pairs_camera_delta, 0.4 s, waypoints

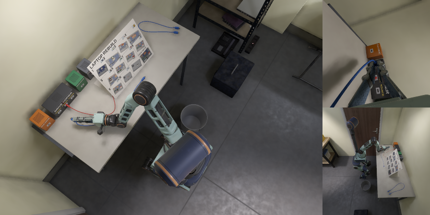R -511 74 1481, -99 -2 12, -11 -33 -94, 9. Base. Camera 1501, 0 -33 -94

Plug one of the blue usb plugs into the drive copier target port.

position x=-63 y=-23 z=+36 rotation rx=-1.7 ry=-0.6 rz=+2.2 grip=-9 | base forward=+0 left=+0 turn_left=+0.0
